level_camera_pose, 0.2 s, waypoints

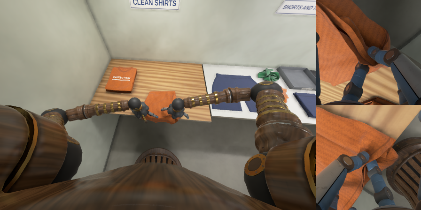R 149 846 396, 8 97 23, -30 24 -92, 0, tips 0 -11 182, 117 0 176, 0 7 183, -116 0 176. L -126 851 404, 8 97 23, -30 24 -92, 0, tips 0 12 182, 126 0 173, 0 -8 183, -116 0 176. Base. Head 5 60. Camera 1698, 0 87 50, 100 0 0
R537712349508597523470524408000t500500500i500500500m500500500r500500500 L469713351508597523470524408000t500500500i500500500m500500500r500500500 B500500500 E500500

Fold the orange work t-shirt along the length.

R537709350t500532479i499500500m500456469 L469710352t500469479i503500498m500544469
